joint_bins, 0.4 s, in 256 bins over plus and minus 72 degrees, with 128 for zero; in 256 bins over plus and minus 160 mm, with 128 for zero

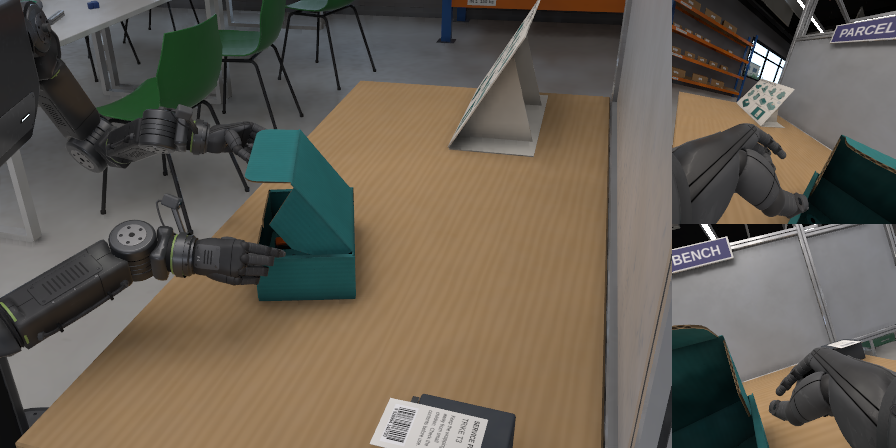R joints 9 36 -37 117 141 49 -47, 550 -155 108, 78 51 -38, 62 -71 32, 1, tips 13 29 105, 14 49 106, 5 36 62, -8 34 56, -18 33 50. L joints 5 28 -32 130 -31 -65 121, 513 144 141, 78 -46 -41, -56 -81 -16, 33, tips 13 -8 105, 13 -70 106, 5 -36 62, -8 -34 55, -18 -33 50. Torso joints 683. Base. Camera 686 -1084 664, -4 88 -48, 100 2 -4

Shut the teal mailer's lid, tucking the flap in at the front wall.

152 143 113 111 131 89 111 0 128 133 128 129 124 127 128 128 128 128 128 128 128 128 128 145 138 122 138 152 119 102 106 128 128 128 128 128 128 128 128 128 128 128 128 128 128 128 128 128 128 128
